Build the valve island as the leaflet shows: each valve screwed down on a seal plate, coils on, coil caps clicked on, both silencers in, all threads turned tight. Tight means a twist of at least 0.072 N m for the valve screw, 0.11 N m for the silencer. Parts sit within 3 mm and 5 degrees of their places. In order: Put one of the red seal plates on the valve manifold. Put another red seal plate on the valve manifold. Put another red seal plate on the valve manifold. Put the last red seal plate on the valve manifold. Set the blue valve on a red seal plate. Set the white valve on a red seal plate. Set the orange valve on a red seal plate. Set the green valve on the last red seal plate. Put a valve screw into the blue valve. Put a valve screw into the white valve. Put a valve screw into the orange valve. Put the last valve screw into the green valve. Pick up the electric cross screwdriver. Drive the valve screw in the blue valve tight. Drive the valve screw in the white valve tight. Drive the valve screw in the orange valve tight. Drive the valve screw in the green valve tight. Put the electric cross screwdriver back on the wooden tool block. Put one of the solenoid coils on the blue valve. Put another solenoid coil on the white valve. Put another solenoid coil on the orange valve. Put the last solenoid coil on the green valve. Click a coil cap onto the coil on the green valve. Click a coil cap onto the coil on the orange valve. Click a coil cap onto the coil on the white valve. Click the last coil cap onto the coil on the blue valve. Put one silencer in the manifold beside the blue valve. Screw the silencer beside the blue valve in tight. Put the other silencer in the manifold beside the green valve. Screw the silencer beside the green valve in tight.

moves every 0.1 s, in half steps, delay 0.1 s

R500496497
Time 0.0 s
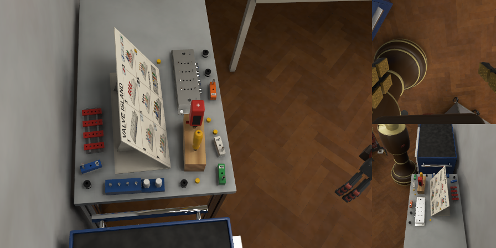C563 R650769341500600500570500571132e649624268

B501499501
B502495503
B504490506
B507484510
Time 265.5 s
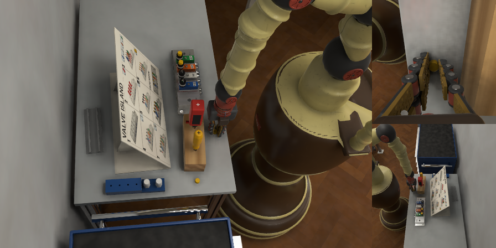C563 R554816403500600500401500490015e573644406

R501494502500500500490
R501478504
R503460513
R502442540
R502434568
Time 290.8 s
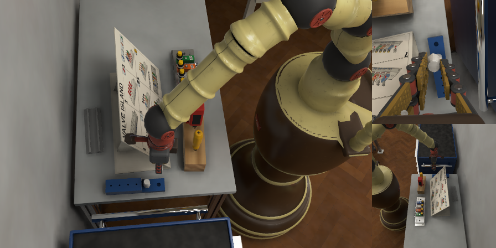C563 R503774357499600500494500400020e575632389

R496484615500514500500
R504494616502514499500
R510498613503514500500
R521502610503514500500
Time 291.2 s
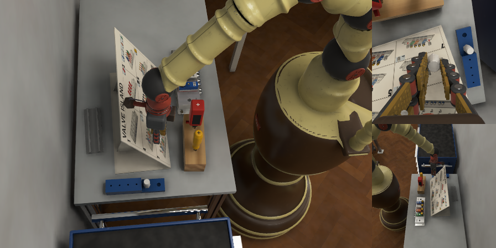C563 R502771378500600499485499401020e576629398

R528506609503514500500
R538512606503514500500
R548518603502514499500
R557522595502514499500
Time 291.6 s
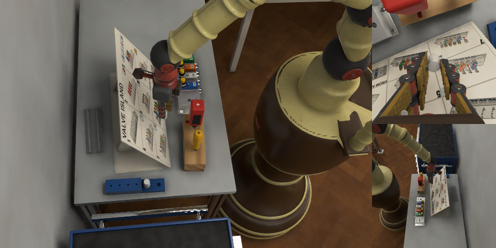C563 R507773401500600499475499403020e579627408

R562526591503514500500
R565532586503514500500
R568538579503512500500
R560552567502510499500
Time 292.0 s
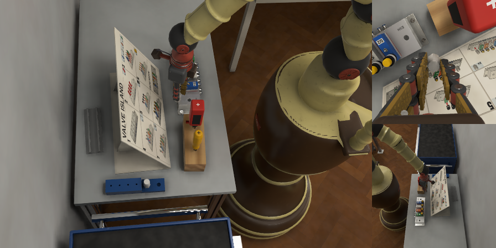C563 R521780423500600499464499407020e584626419

R550560555502508499500
R531556531
R515540511503502500500
R503518500
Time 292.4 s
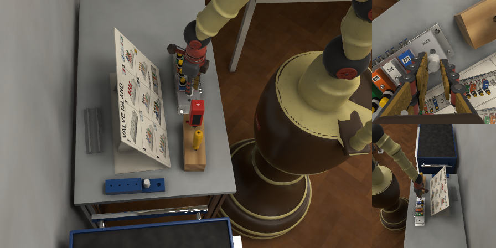C563 R530791432501600499460499409020e580630423

R503504497
hold
hold
hold
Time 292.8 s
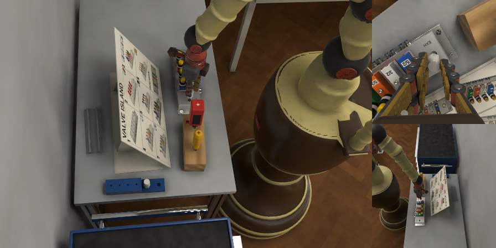C563 R530793432500600500459500409020e579632423

hold
hold
R502498499
hold
hold
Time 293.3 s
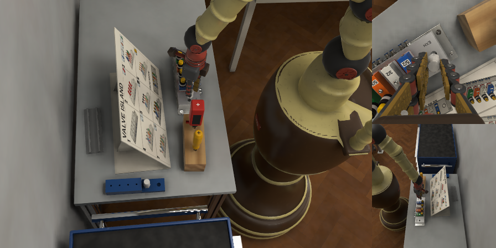C563 R530794432501600500459500409020e579632423

hold
R503510500
R503520500
R502522499
R500516500
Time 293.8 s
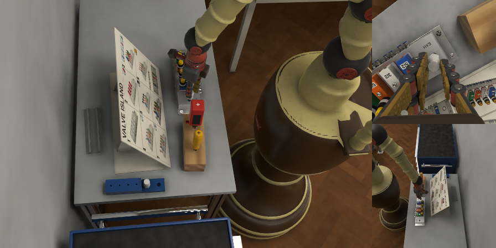C563 R530797432501600500459500409020e576634424

R503510500
R503506500
hold
hold
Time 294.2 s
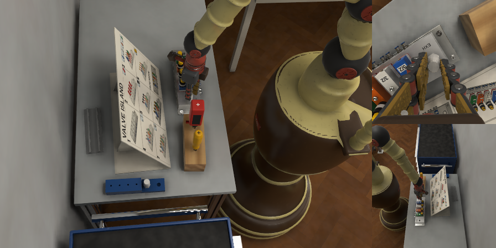C563 R530799432500600500459500409020e575636424

R503500500498512501500
R503500500498528501500
R503500500500562500500
R503500500500594500500
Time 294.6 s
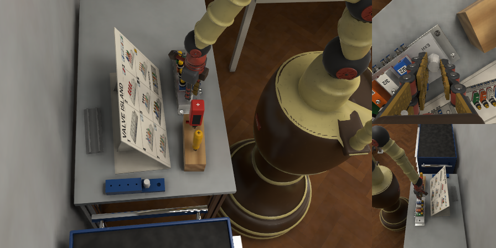C563 R530799432500600500446500416020e575636424

R503500500500610500500
R502500499500612500500
R502498499497612500500
R502498499497614500500
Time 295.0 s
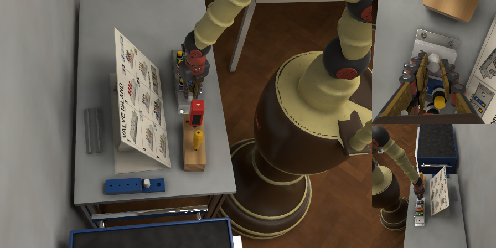C563 R530799432500600500405500469020e575636424

R502498499498614501500
R502498499500612500500
R502498499500612500500
R502498499498612501500
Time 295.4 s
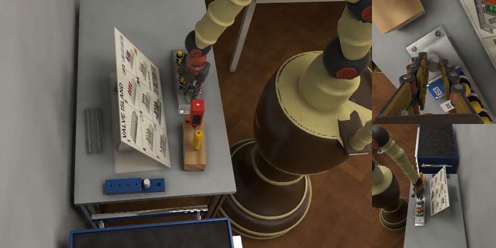C563 R530799432500600500419500559020e575635424

R502498499497612500500
R502498499497612500500
R502498499498612501500
R502498499500612500500
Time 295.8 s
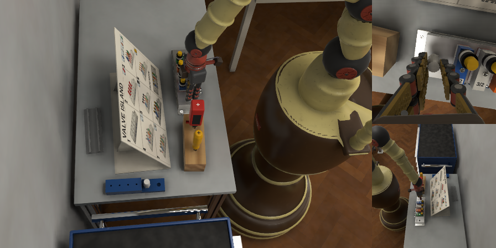C563 R530799432499600500489500599020e575635424

R500498500498612501500
R500498500498612501500
R500498500498614501500
R500498500498606501500
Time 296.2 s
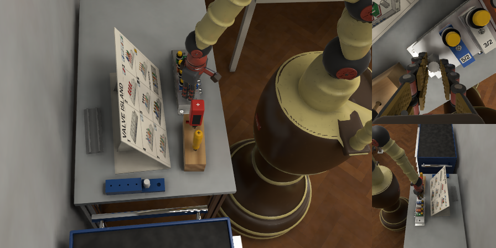C563 R530799432499600500558500582020e574635424

R500498500498566501500
R500498500498524501500
hold
hold
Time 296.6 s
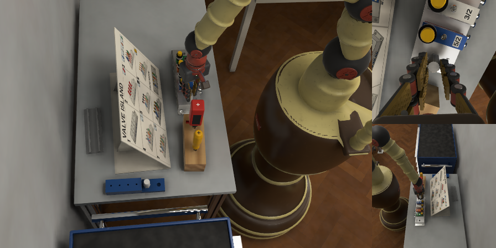C563 R530799432500600500590500543020e574635424

R500498500500498500510
R500496500500496500507
hold
R500496500500490503500
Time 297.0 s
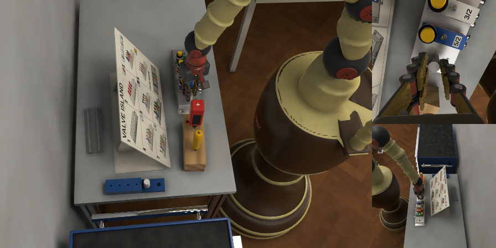C563 R530799432500600500590500544020e574635424

R500496500500452503500
R500496500501412502500
R500496500500394500500
R500496500500390500500
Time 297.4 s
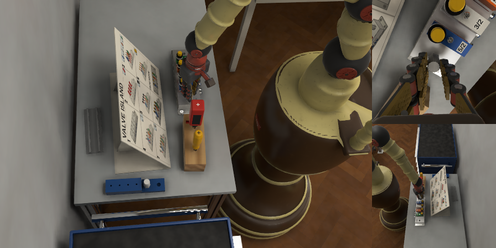C563 R530799432500600500563500577020e574635424

R500498500500390500500
R504498499501392502500
R504498499501392502500
R503496500500392500500
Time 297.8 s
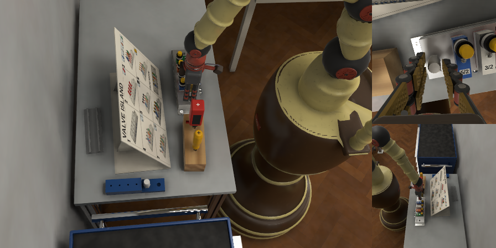C563 R530799432500600500498500600027e574635424

R501496502500392500500
R501498502500392500500
R503498500500392500500
R502496499500392500500
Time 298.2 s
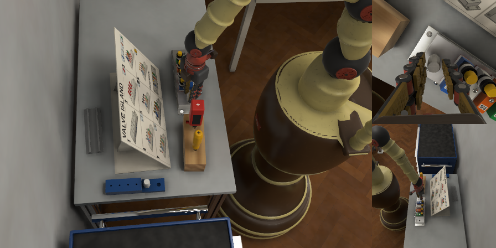C563 R530799432500600499420500561027e574636424

R502496499501392502500
R503498500501392502500
R503498500500392500500
R501496502500392500500
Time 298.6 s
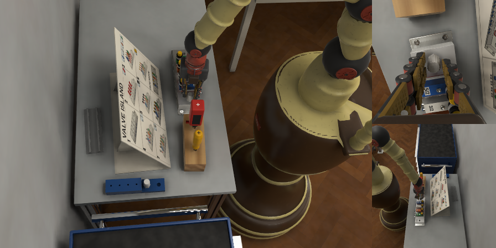C563 R530799432500600500401500485027e575636424

R500496500500392500500
R502498499501400502489
R503498500501436502500
R503496500500474500500
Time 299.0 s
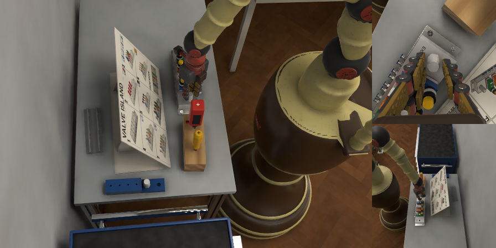C563 R530799432500600500437500422027e575636424

hold
hold
hold
hold
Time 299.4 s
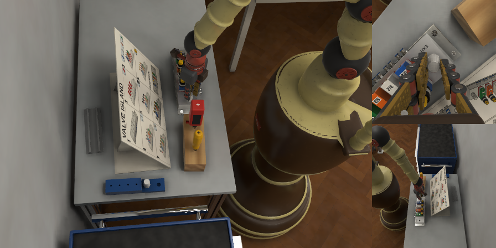C563 R530799432500600500442500419020e575636424

hold
R501498502500500500495
hold
hold
R503498500500544500500
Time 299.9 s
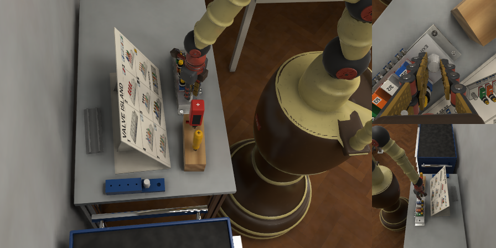C563 R530799432501600500441500419020e575636424

R503498500500590500500
R503498500500608500500
R503498500500608500500
R503498500500610500500
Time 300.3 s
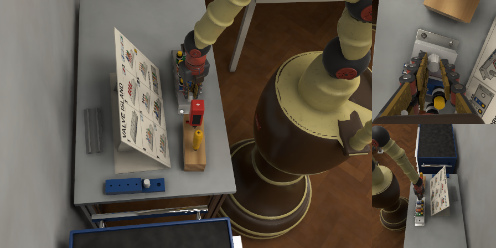C563 R530799432500600500403500478020e575636424

R503498500500610500500
R502498499500608500500
R502498499498608501500
R502498499498610501500
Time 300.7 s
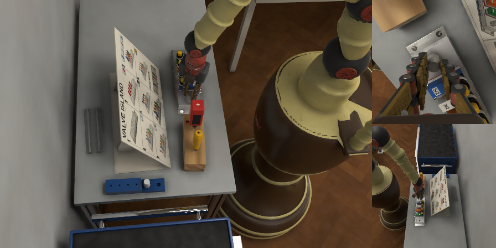C563 R530799432500600500411500546020e575636424

R502498499498610501500
R502498499499610498500
R502498499497610500500
R502496499498610501500
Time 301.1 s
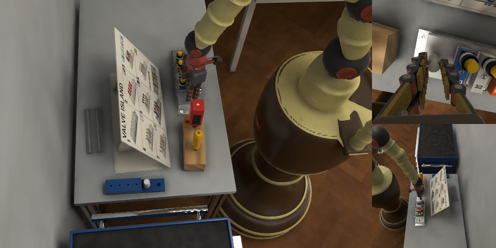C563 R530799432500600500473500596020e575635424

R502496499498610501500
R502496499498608501500
R502496499498608501500
R502496499498610501500
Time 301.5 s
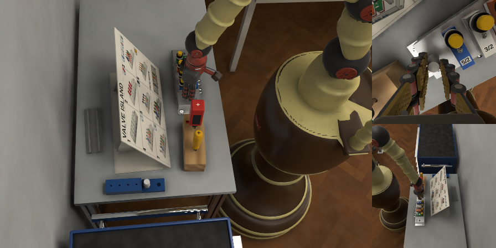C563 R530799432499600500551500586020e575635424

R502496499498604501510
R500496500498566501507
R500496500498526501500
hold
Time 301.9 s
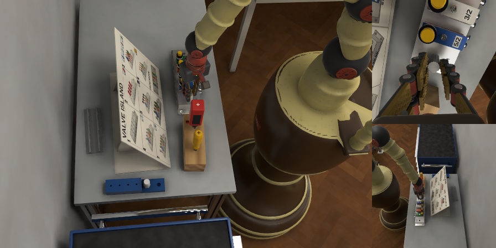C563 R530799432499600500590500543021e574635424

R502498499500500500500
hold
hold
hold
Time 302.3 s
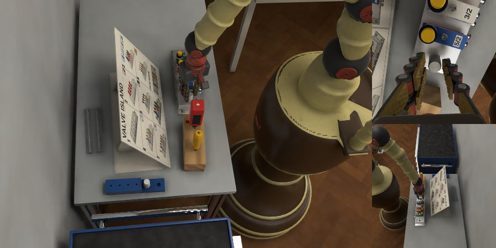C563 R530799432499600500591501542027e574635424

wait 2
R503496500500456500500
R503496500500410500500
R503496500500392500500
R503498500500390500500
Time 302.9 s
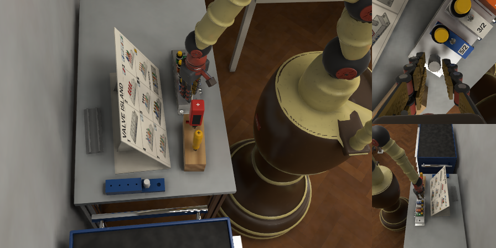C563 R530799432499600500558501582027e575635424

R501498502500390500500
R500498500500390500500
R502496499501390502500
R503496500501390502500
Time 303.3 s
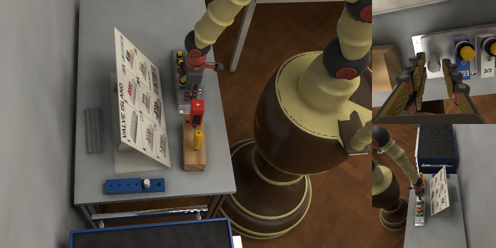C563 R530799432499600499480501598027e575635424

R503496500500390500500
R501498502500392500500
R500498500501392502500
R502498499501390502500
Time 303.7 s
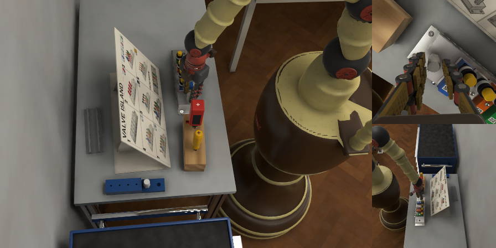C563 R530799432500600499416500554027e575636424

R502496499500390500500
R503496500500390500500
R503496500501390502500
R503498500501392502500
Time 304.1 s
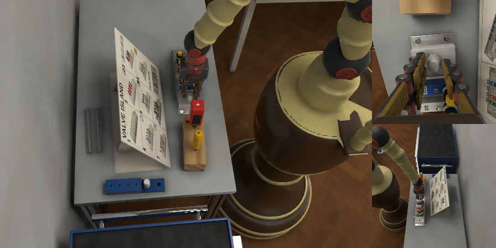C563 R530799432500600499403500475027e575636424

R503498500500392500500
R501498502500398500489
R501496502500434500500
R502496499500474500500
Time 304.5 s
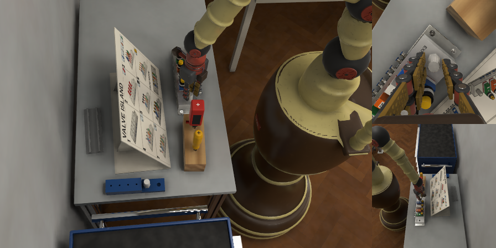C563 R530799432500600499438500422027e575636424

R502496499501494502500
hold
hold
hold
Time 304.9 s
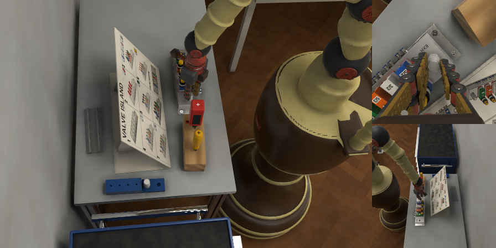C563 R530799432500600500442500418020e575636424

R503498500500500500495
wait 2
R503498500500546500500
R503498500499590498500
R503498500499608498500
R503498500500610500500
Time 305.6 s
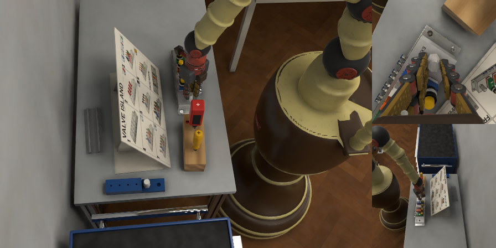C563 R530799432500600500414500449020e575636424

R503498500500610500500
R502498499500608500500
R502498499498608501500
R502498499498610501500
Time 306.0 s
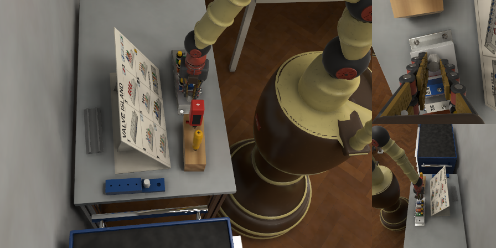C563 R530799432500600500404500527020e575636424

R502498499498610501500
R502496499499608498500
R502496499497608500500
R502496499498610501500
